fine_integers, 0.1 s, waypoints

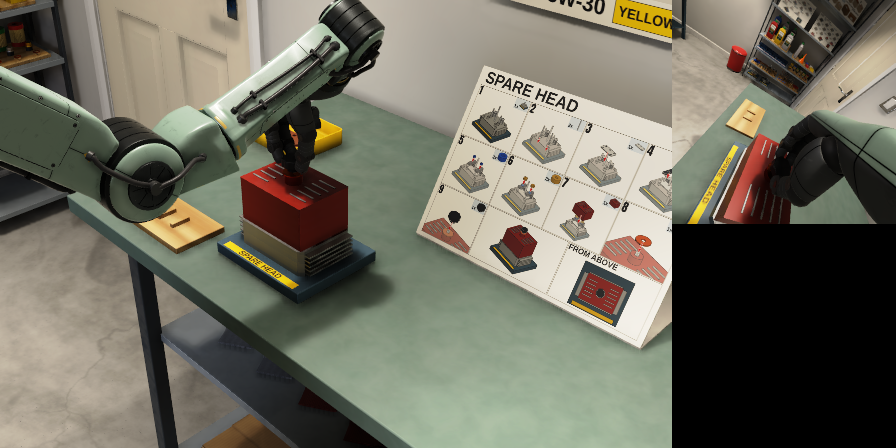R 720 -19 187, 0 0 -100, 34 94 0, 26, tips 19 33 148, 31 79 149, 8 78 149, -13 49 72. Base. Camera -167 -759 785, 68 51 -53, 59 -80 0
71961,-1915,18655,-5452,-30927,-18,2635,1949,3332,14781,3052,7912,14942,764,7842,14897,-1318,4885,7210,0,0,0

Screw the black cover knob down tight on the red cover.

71882,-1912,18727,-10502,-29604,-28,1218,2140,5602,14099,2940,6602,14633,751,6806,14517,-1319,4982,6993,43,1,-7
